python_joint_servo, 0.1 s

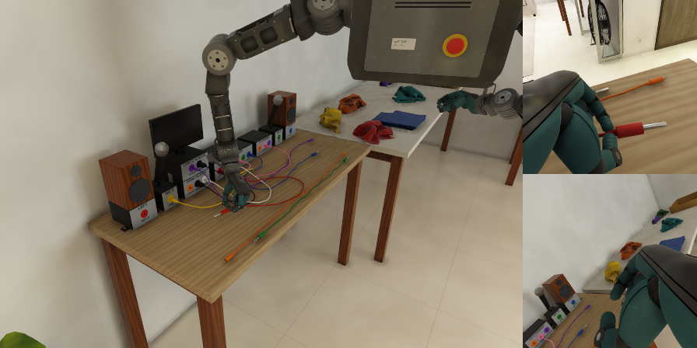R joints -33 46 -12 134 67 -15 27, 345 -98 369, 8 89 -44, 99 -2 15, 9, tips 18 30 106, 18 64 108, 7 43 75, -10 40 66. L joints -31 71 -46 76 109 -54 -129, -77 514 53, -45 16 -88, 32 95 1, 0, tips 18 -36 106, 19 -53 108, 7 -44 68, -10 -41 59. Torso joints 611. Base. Camera -986 45 726, 83 32 -46, 36 -93 -1
right.servo_j([-0.571, 0.806, -0.212, 2.342, 1.168, -0.255, 0.465])
right.gripper.move(0.009)
right.move_thumb(0.018, 0.030, 0.106)
right.move_index(0.018, 0.064, 0.108)
right.move_middle(0.007, 0.043, 0.075)
right.move_ring(-0.010, 0.040, 0.066)
left.servo_j([-0.543, 1.236, -0.798, 1.330, 1.909, -0.946, -2.245])
left.gripper.move(0.000)
left.move_thumb(0.018, -0.036, 0.106)
left.move_index(0.019, -0.053, 0.108)
left.move_middle(0.007, -0.044, 0.068)
left.move_ring(-0.010, -0.041, 0.059)
torso.move(0.611)
base.move(0.000, 0.000, 0.000)

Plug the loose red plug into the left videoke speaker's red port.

right.servo_j([-0.572, 0.804, -0.211, 2.343, 1.165, -0.257, 0.466])
right.move_index(0.017, 0.064, 0.108)
left.servo_j([-0.556, 1.281, -0.836, 1.384, 1.778, -0.912, -2.269])
left.move_thumb(0.018, -0.038, 0.105)
left.move_index(0.020, -0.051, 0.107)
